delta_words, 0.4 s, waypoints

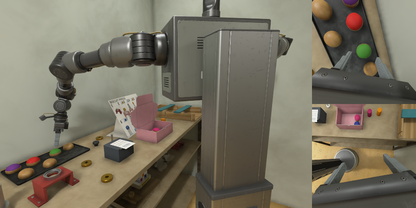R 390 71 1089, -41 91 10, 24 0 97, 110. L -579 359 866, -23 97 -13, -49 0 87, 71. Base. Camera 440, -1 18 98, 100 3 0

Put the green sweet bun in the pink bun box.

R right 0 L left 9 down 50 near 6 tipaway 0 close 9
